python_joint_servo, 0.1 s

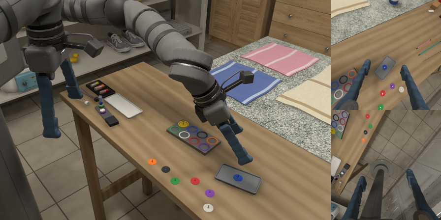R joints 106 37 -83 120 -112 121 -146, 399 -115 1108, 0 0 -100, 16 -99 0, 124. L joints 91 3 -97 53 -140 85 -134, 775 30 977, 52 13 -85, 25 -97 0, 95. Camera 736 -574 1487, -20 79 -58, 97 25 0
right.servo_j([1.842, 0.654, -1.451, 2.088, -1.961, 2.108, -2.550])
right.gripper.move(0.124)
left.servo_j([1.583, 0.055, -1.699, 0.925, -2.440, 1.484, -2.344])
left.gripper.move(0.095)

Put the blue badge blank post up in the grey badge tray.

left.servo_j([1.599, 0.075, -1.705, 0.975, -2.444, 1.505, -2.326])
left.gripper.move(0.122)
